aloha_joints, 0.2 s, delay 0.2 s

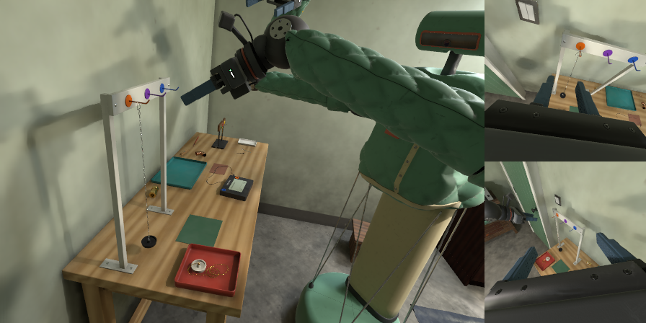R joints 82 59 -25 130 -106 96 31, 604 -320 729, 87 22 -44, 33 -93 18, 110. L joints 95 32 -77 99 -115 59 38, 908 -34 520, 67 -47 -58, -58 -82 0, 40. Torso joints 716. Camera 1075 489 642, -45 -78 -43, -89 45 12
[1.654, 0.565, -1.337, 1.732, -2.004, 1.025, 0.659, 0.37, 1.433, 1.036, -0.428, 2.270, -1.854, 1.677, 0.547, 1.00, 0.716]

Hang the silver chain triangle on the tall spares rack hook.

[1.655, 0.563, -1.337, 1.733, -2.003, 1.026, 0.659, 0.37, 1.433, 1.037, -0.428, 2.271, -1.854, 1.677, 0.547, 1.00, 0.716]
